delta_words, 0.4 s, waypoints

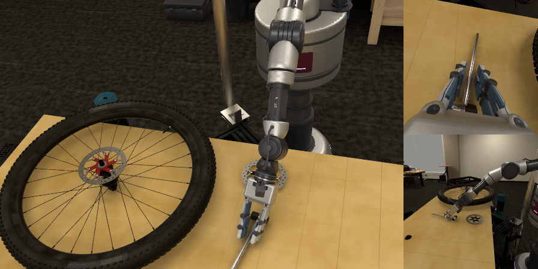R -3 1048 622, -36 69 -63, -87 0 49, 28. Camera 1080, -10 70 70, 99 14 0

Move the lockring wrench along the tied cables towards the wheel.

R up 9 tipaway 0 open 2
